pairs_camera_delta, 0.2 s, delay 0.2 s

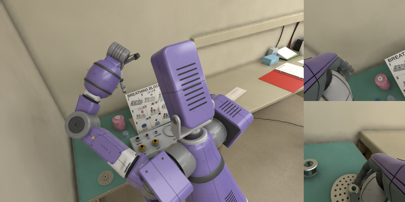R 334 16 1435, -32 69 65, 25 -60 76, 7, tips 18 31 107, 18 61 108, 6 44 70, -10 40 62. L -167 -74 820, 7 79 61, 64 43 -63, 96, tips 15 12 123, 21 -106 124, 4 -106 125, -13 -107 122. Base. Camera 910, -7 -79 -61

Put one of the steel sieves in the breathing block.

R: position x=+14 y=-40 z=-60 rotation rx=-0.6 ry=-8.3 rz=-6.1 grip=-7 thumb thumb_x=+1 thumb_y=+6 thumb_z=-3 index index_x=+1 index_y=-9 index_z=-4 middle middle_x=+0 middle_y=+0 middle_z=-4 ring ring_x=+0 ring_y=+1 ring_z=-5 | L: position x=+0 y=+0 z=+0
